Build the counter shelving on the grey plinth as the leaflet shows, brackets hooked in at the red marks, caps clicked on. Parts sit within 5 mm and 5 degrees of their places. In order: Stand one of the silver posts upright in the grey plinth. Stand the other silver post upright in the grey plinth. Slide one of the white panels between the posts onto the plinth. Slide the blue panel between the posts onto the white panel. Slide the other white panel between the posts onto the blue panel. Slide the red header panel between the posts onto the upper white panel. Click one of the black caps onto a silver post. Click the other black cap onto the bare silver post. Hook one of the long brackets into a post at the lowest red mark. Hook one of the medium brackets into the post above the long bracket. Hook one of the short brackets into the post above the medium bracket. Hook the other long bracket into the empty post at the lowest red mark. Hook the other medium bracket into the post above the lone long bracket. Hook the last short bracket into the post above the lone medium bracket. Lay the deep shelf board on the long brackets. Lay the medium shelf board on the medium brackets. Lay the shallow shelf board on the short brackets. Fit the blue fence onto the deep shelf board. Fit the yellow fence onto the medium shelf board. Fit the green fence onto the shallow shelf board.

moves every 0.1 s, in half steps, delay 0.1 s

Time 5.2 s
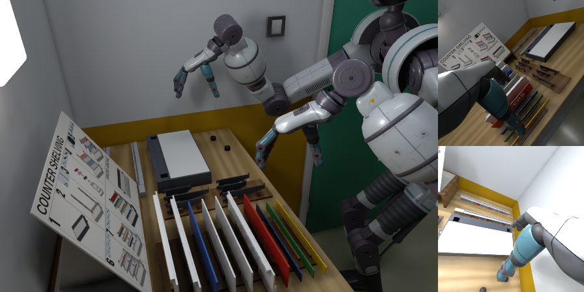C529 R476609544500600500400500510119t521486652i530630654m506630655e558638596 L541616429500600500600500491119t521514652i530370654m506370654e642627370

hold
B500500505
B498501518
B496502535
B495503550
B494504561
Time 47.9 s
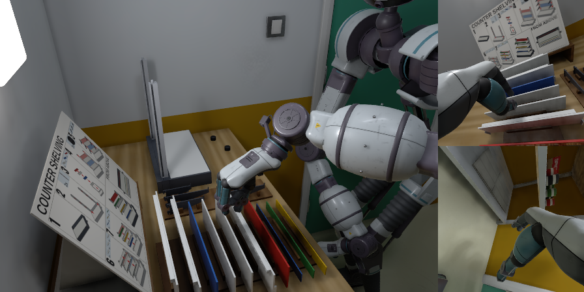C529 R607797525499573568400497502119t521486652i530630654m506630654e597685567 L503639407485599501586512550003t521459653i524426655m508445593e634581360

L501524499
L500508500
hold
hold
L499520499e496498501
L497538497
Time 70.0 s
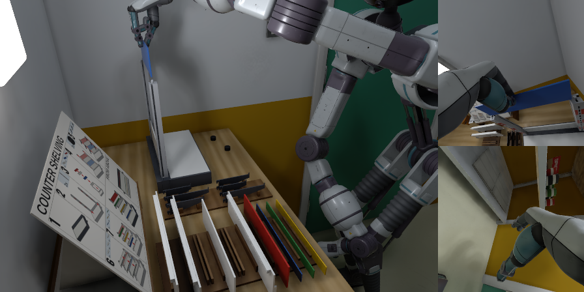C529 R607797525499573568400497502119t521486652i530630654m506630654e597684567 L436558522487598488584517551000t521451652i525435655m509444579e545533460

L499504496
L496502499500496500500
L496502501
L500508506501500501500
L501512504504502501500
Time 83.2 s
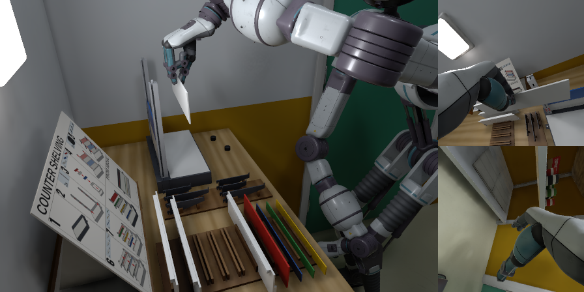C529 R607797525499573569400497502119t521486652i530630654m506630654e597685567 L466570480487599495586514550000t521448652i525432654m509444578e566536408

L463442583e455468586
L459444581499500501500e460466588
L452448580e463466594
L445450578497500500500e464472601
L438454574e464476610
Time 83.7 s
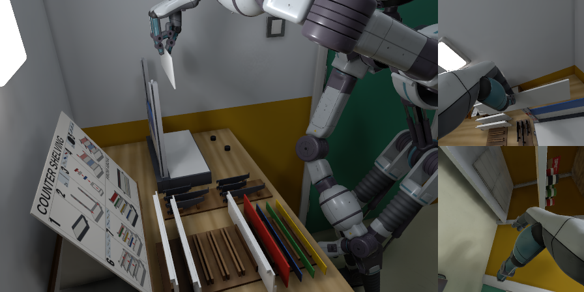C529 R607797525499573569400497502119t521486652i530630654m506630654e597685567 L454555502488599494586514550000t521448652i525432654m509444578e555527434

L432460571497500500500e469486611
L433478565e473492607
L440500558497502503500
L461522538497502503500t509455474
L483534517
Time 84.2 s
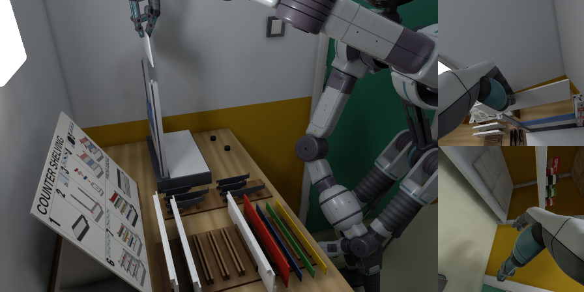C529 R607797525499573568400497502119t521486652i530630654m506630654e597685567 L437549520489599492586513549000t521448652i525432654m509444578e548526460

L494526500
hold
hold
hold
hold
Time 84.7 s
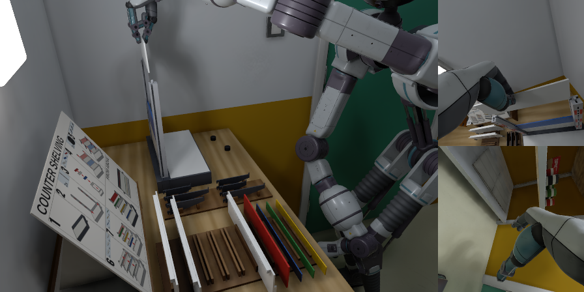C529 R607797525499573569400497502119t521486652i530630654m506630654e597685567 L436553521488599492586514549000t521448652i525432654m509444578e547528459

hold
hold
L499498499
hold
hold
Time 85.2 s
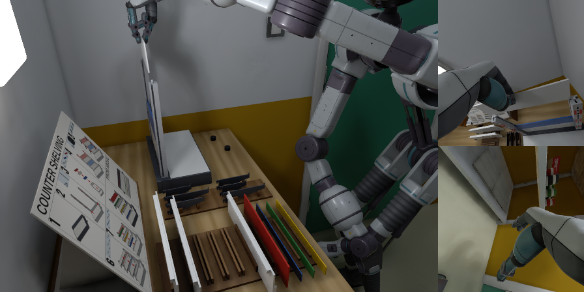C529 R607797525499573568400497502119t521486652i530630654m506630654e597685567 L436553521488599492586514549000t521448652i525432654m509444578e547528459

hold
hold
L506512503500498503500
L510524504499496504500
L507526502497496503500
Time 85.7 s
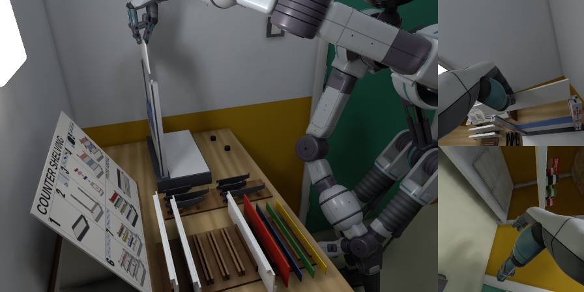C529 R607797525499573568400497502119t521486652i530630654m506630654e597685567 L437556521486599491585516550000t521448652i525432654m509444578e547529458

L501516499
L499508499500498500500
L497504500
L496502501500498500500
L496502501500496500500
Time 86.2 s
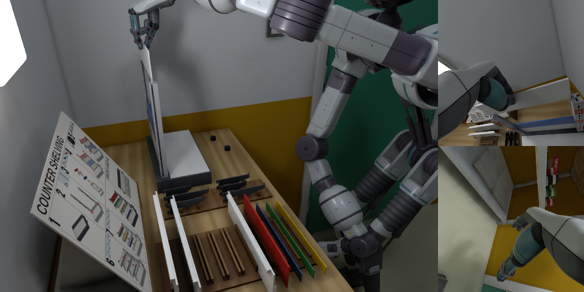C529 R607797525499573568400497502119t521486652i530630654m506630654e597685567 L437559521486599490584517552000t521448652i525432654m509444578e546531458

L499506501503498500500
L501512504504502501500
L500510503504504501500e502502487
L499504499
L497500497501504501500t510455474i510546471
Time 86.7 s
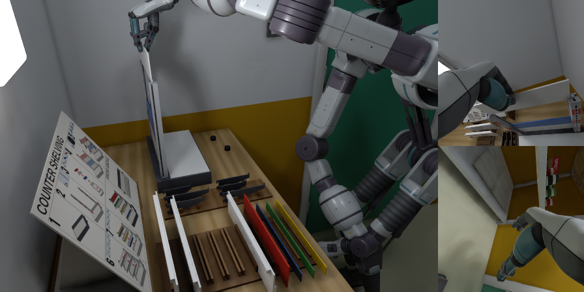C529 R607797525499573568400497502119t521486652i530630654m506630654e597684567 L436561521485599493584516552000t521448652i525432654m509444578e546531457

L497502500
hold
L503500500503498500500
L504502501
L504502499500498500500
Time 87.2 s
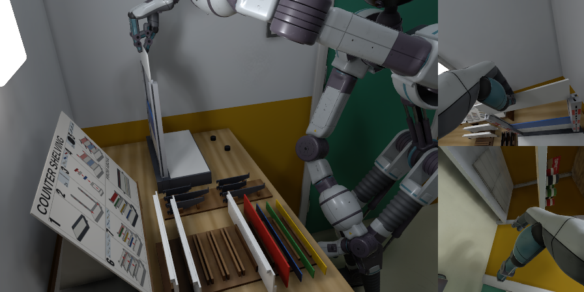C529 R607797525499573568400497502119t521486652i530630654m506630654e597684567 L436561522485599494584516551000t521448652i525432654m509444578e546532456

L501506496500498500500
L499510496503500500500
L499510496
hold
hold
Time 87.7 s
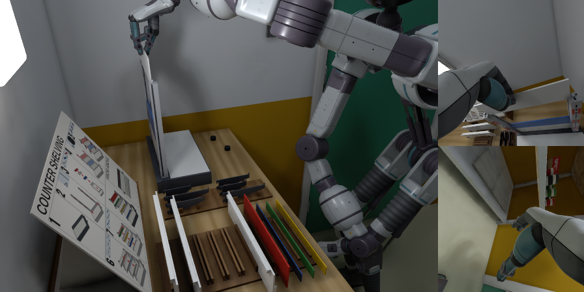C529 R607797525499573568400497502119t521486652i530630654m506630654e597684567 L436563520485599495584515552000t521448652i525432654m509444578e546533454

hold
hold
hold
L500520500
L500542500
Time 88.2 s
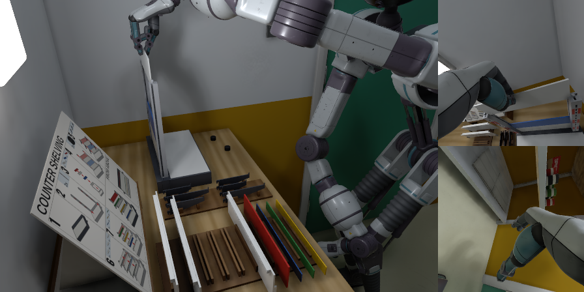C529 R607797525499573568400497502119t521486652i530630654m506630654e597684567 L436564521485599495584515552000t521448652i525432654m509444578e546534454

L500566500e493528487
L500578500e495532483
L500590500e493542482
L499590499e490542487
L501584499e493540487
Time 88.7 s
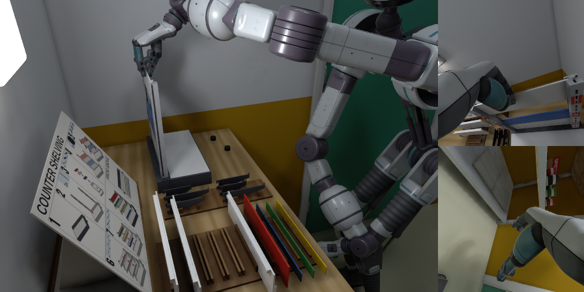C529 R607797525499573568400497502119t521486652i530630654m506630654e597685567 L436586521485599495584515552000t521448652i525432654m509444578e544544450

L501572499e493532493
L500556500
L500536500
L501520501
hold
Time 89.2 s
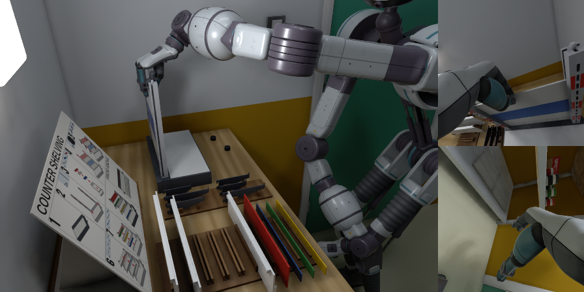C529 R607797525499573568400497502119t521486652i530630654m506630654e597685567 L436600521485599495584515552000t521448652i525432654m509444578e543550448

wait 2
Lt508465483i507536480
L500500500t503488496i502513495
Lt500501500i500499500
L500496500
L500480500
L499462499t501500500i500500499
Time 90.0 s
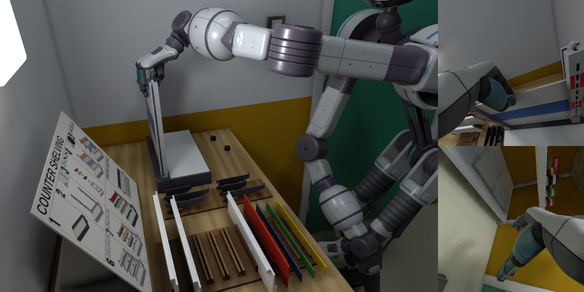C529 R607797525499573568400497502119t521486652i530630654m506630654e597685567 L436599521485599495584515552000t521451653i525430655m509444578e543550449

L500456500t501502499i500498499
L501462501t501507500i499494500m500502503e506476503
L500478500t500508500i498493500m500500505
Lt500505501i499497501m500501510
Li500501500
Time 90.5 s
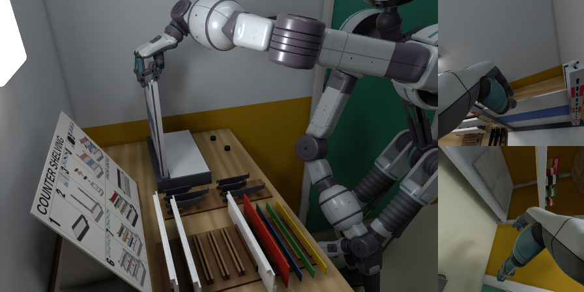C529 R607797525499573568400497502119t521486652i530630654m506630654e597685567 L436590521485599495584515552004t521458653i524423654m509445583e544545449

Li500502500m500499505
L503498500m500500503
L519494488m500500503
L537490472
L559486454m500500502
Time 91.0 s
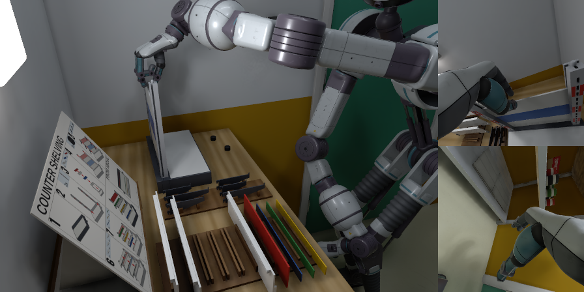C529 R607797525499573568400497502119t521486652i530630654m506630654e597685567 L439590519485599495584516552003t521459653i524425655m509445591e545545444

L573484443499500499500e531480423
L582480438e540478414
L584478438500498497500e542480417
L586484436
L584486435499498496500
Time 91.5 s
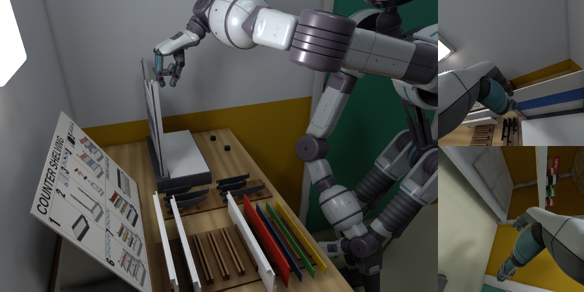C529 R607797525499573569400497502119t521486652i530630654m506630654e597685567 L460585504484599495584516552003t521459653i524425655m509445593e556541421

L582494429e551494420
L579506426e555500419
L575516425e558508419
L570532423500498494500e558518422
L559542423e558522427
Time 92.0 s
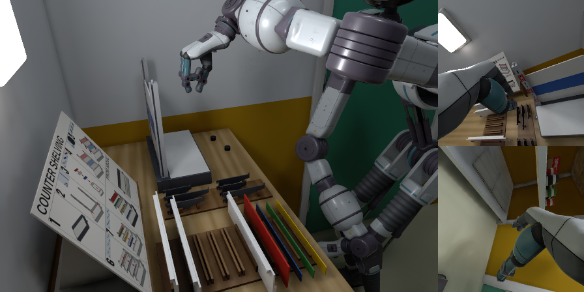C529 R607797525499573569400497502119t521486652i530630654m506630654e597685567 L481586485485599495584516553003t521459653i524425655m509445593e571542399

L554554423
L549562424501500496500
L545562426
L542564426e565536440
L542566426500502497500e572536442
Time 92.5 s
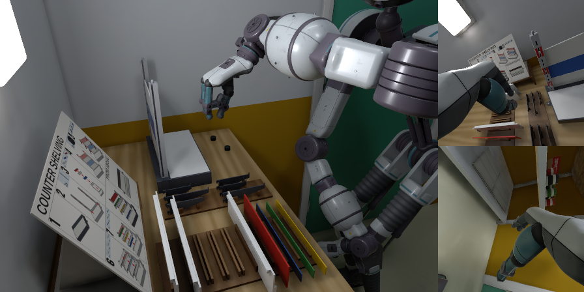C529 R607797525499573568400497502119t521486652i530630654m506630654e597685567 L496602464487599496584513553003t521459653i524425655m509445593e589552381

L542564426e574538445
L542566426501500499500e579540446
L541562424e583536450
L539562426501502501500e587536455
L539562426e588536459
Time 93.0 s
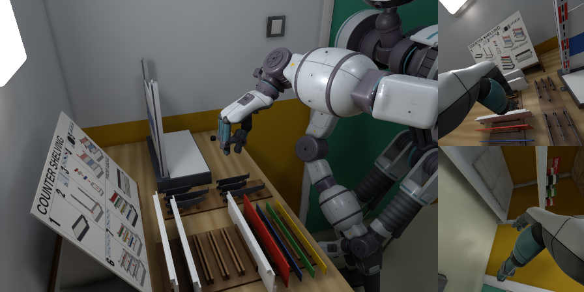C529 R607796525499573568400497502119t521486652i530630654m506630654e597685567 L507619443488599496584512552003t521459653i524425655m509445593e611563367

Re501500499 L542566426e593538463
L541562424501502501500e597534468
L539560426e594528473
L541564427503502500500e588526482
L536556434
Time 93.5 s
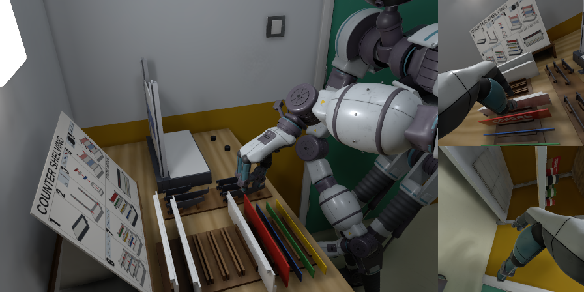C529 R607797525500573568400497502119t521486652i530630654m506630654e597685567 L519637423487599497585512551003t521459653i524425655m509445593e636572359

L528538448
L519532465
L507514482
hold
hold
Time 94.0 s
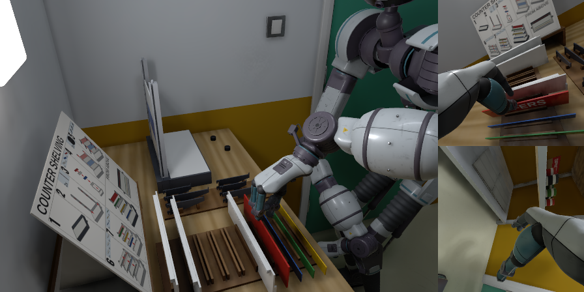C529 R607797525499573568400497502119t521486652i530630654m506630654e597684567 L524645413487599498585512550003t521459653i524425655m509445593e646574358

hold
hold
hold
L501522499
L501544499500500503500
L501550499
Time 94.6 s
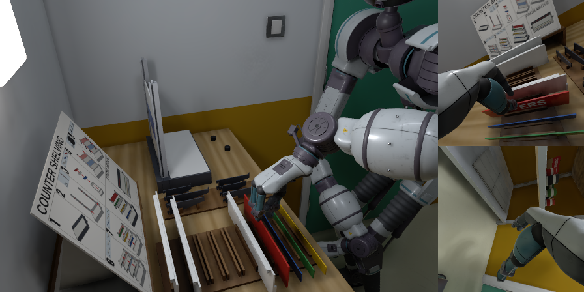C529 R607797525499573568400497502119t521486652i530630654m506630654e597684567 L525648413487599498585512551003t521459653i524425655m509445593e646575358

L501542499
L501526501
hold
hold
hold
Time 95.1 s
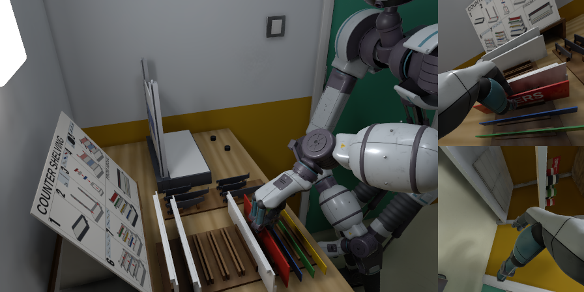C529 R607797525499573568400497502119t521486652i530630654m506630654e597684567 L525656413486599498585513550003t521459653i524425655m509445593e645577358

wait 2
Lt500496500i500502500
L500502500t500494500i501504501
hold
L499502499t500495500i501505500
Lt500495500i501507500
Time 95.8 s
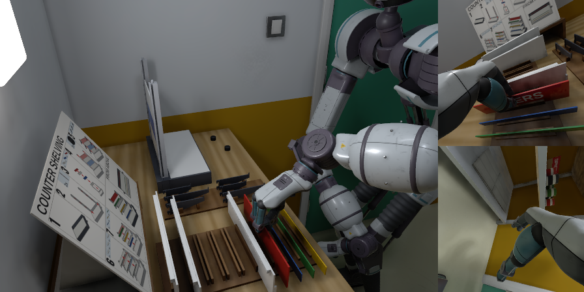C529 R607797525499573568400497502119t521486652i530630654m506630654e597684567 L525656412486599498585513550000t522453654i525429656m509445593e645577358

L500500500t500496498i500506498
Lt502478491i504523490m500500497
L500498500t506461480i508538478m500501496
L500478500t507453473i509545471m500500496
L500454500m500500496
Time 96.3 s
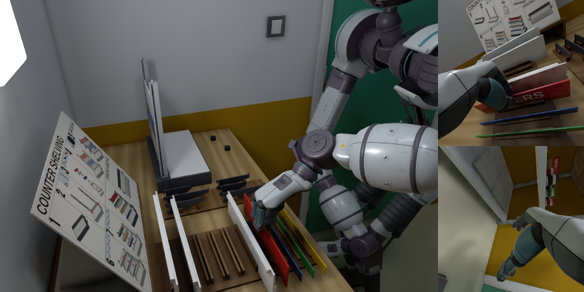C529 R607797525499573568400497502119t521486652i530630654m506630654e597684567 L525654412486599498585513551000t521450652i525433654m509446589e645577358

L501430501m500500496
L500412503m500500496e510476499
L494402508m500500496
L487400518
L475410535499502499500t510455474i510545471m500500496
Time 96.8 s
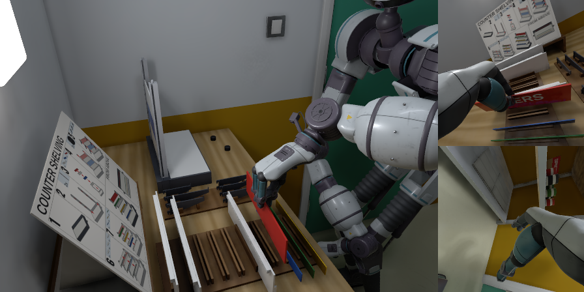C529 R607797525499573569400497502119t521486652i530630654m506630654e597685567 L523631414485599498585514551000t520449652i525433654m509446583e646571358

L461422549497502497500
L451432561
L447440568m500499498e399460525
L448442570497498500500e401454530
L448440570
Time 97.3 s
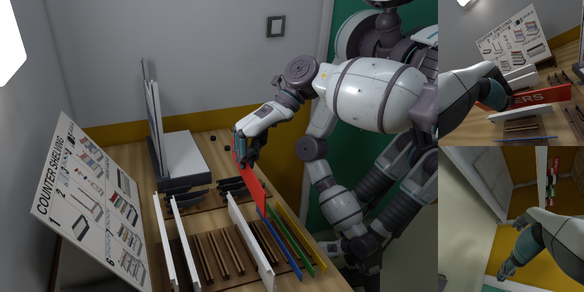C529 R607797525499573569400497502119t521486652i530630654m506630654e597685567 L511612431487599497585513550000t520449652i525433654m509445579e623562363

L448442570497500500500
L448446570
L447446571e416462545
L448446573e419460551
L448444573e423456555
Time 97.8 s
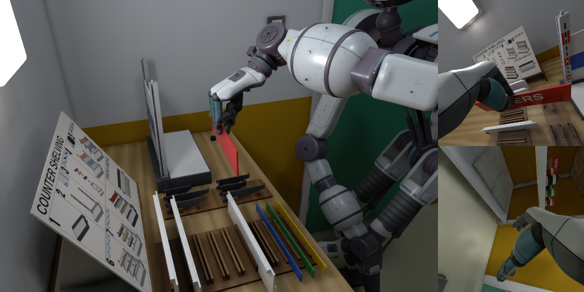C529 R607796525499573568400497502119t521486652i530630654m506630654e597684567 L496596450487599496585514550000t520449652i525433654m509444578e598552375

L449448574
L448444573
L448448573
L449446571e438464566
L448446573499502501500e441460571
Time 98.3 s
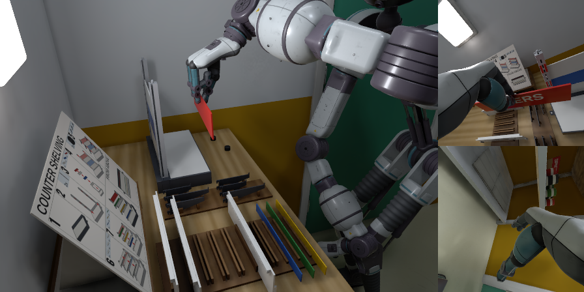C529 R607797525499573569400497502119t521486652i530630654m506630654e597685567 L481582470487599496585513550000t520449652i525433654m509444578e579542392

L447446571e444462574
L447448571e448468573
L444448571t511455474e448472578
L441450571e451474581
L440454570e453476584
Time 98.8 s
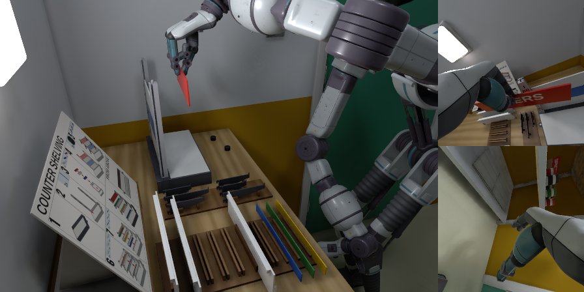C529 R607797525499573569400497502119t521486652i530630654m506630654e597685567 L466568490487599495586513550000t520449652i525433654m509444578e564533413

L438452568499500501500e460472586
L437452567e460476591
L435452568e463480594
L434456570e467482599
L434460567e472484600
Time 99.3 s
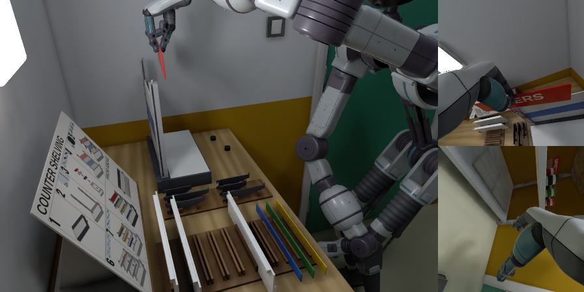C529 R607797525499573569400497502119t521486652i530630654m506630654e597684567 L448555508488599494586513550000t520449652i525433654m509444578e553527439

L438478563e474494594
L447496557
L464522538
L483532517
L496524501
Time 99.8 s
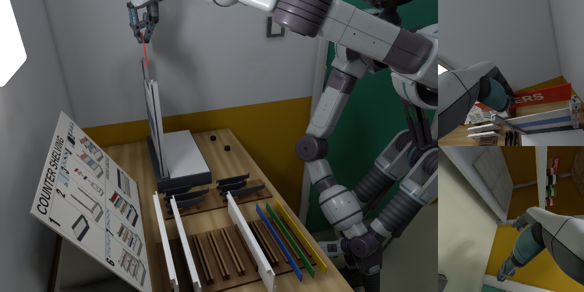C529 R607797525499573568400497502119t521486652i530630654m506630654e597685567 L436556521488599494586514550000t520449652i525433654m509444578e547529457

hold
L501498499500500500500t512455473i510544472
L501500501
hold
L497506500500496500500
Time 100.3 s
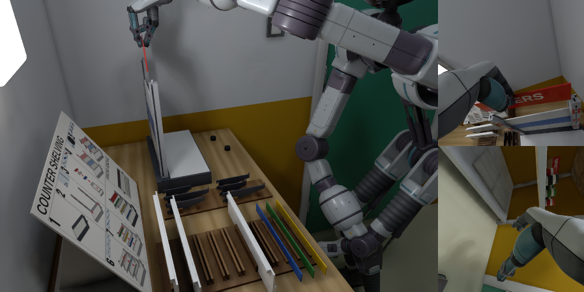C529 R607797525499573568400497502119t521486652i530630654m506630654e597685567 L436557521487599494586514550000t521449652i525433654m509444578e547529457

L499510499501492501500
L499512501501492501500
L499510501501492501500
hold
L500502500
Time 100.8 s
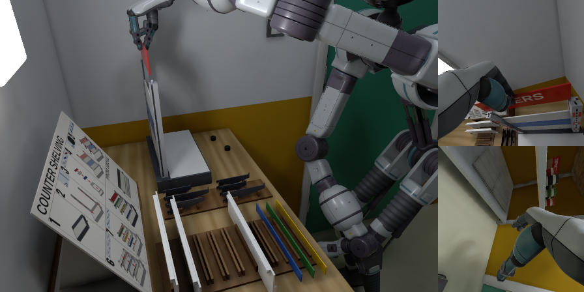C529 R607797525499573568400497502119t521486652i530630654m506630654e597685567 L436559521486599494582514555000t521449652i525433654m509444578e546530458

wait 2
L503504500497500500500
L507508502
L506512503499502501500
L501512499
L499508496500498500500
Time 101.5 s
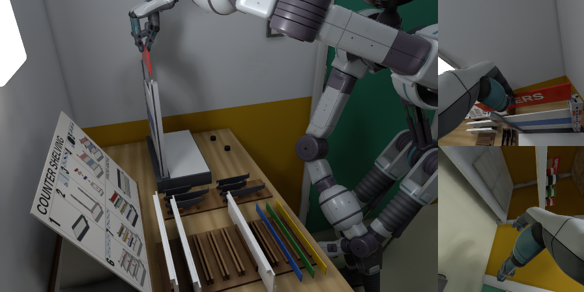C529 R607797525499573568400497502119t521486652i530630654m506630654e597685567 L437561521486599493582516554000t521449652i525433654m509444578e546531457

L497504500
L496502501500496500500
hold
L500506503503500500500e500496500
L501512504504502501500
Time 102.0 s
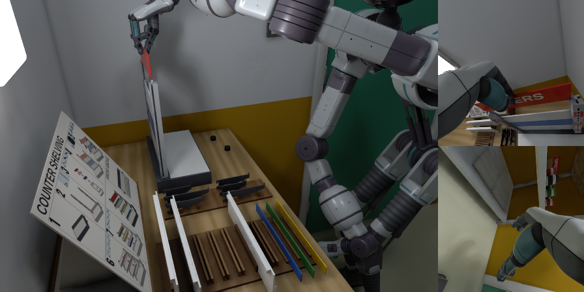C529 R607797525499573568400497502119t521486652i530630654m506630654e597684567 L436563521486599493581515556000t521449652i525433654m509444578e546531458

L499510501504502501500
L497506500503504500500t513455474
L497500500
L497500500501502501500
L500502500
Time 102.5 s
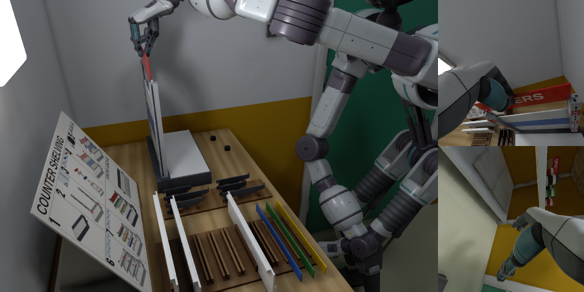C529 R607797525499573568400497502119t521486652i530630654m506630654e597684567 L436564521485599496582514555000t521449652i525433654m509444578e546532456

hold
L503502500501498499500
L504502499501496499500
L503506497501498501500
L499510496501502501500
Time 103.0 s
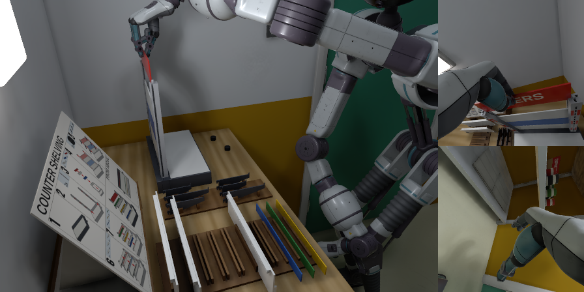C529 R607797525499573568400497502119t521486652i530630654m506630654e597684567 L436565521485599497582514556000t521449652i525433654m509444578e546533455

L499508496
hold
hold
L501500501
hold
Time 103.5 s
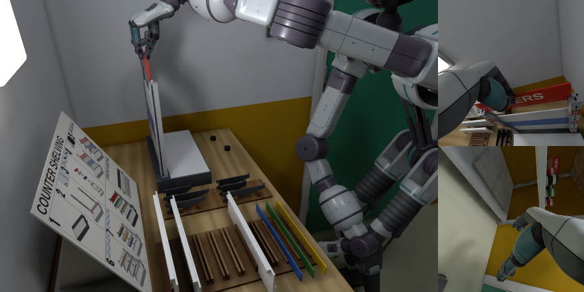C529 R607797525499573568400497502119t521486652i530630654m506630654e597684567 L436566521485599498582514555000t521449652i525433654m509444578e546534454

hold
hold
L500518500
L500540500
L500556500e496524487
L500556500e496520490
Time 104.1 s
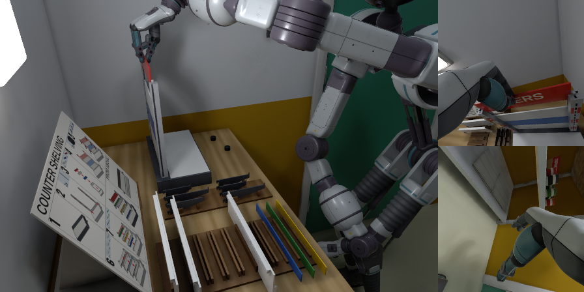C529 R607797525499573568400497502119t521486652i530630654m506630654e597685567 L436572521485599498582514555000t521449652i525433654m509444578e545537452

L500548500
L500534500
L501518499
Lt514455473
hold
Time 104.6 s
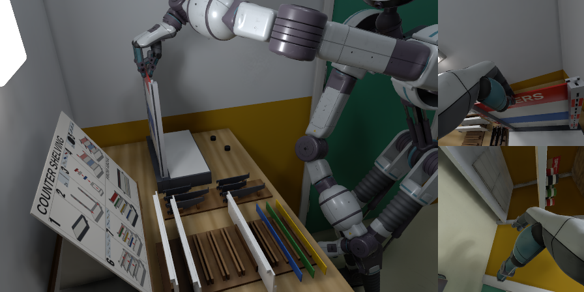C529 R607797525499573568400497502119t521486652i530630654m506630654e597685567 L436582521485599498582514555000t521449652i525433654m509444578e544541451

hold
Lt511465482i507535481
L500500500t504487495i502513495
Lt500501500i500499500
L499496501
L500480500
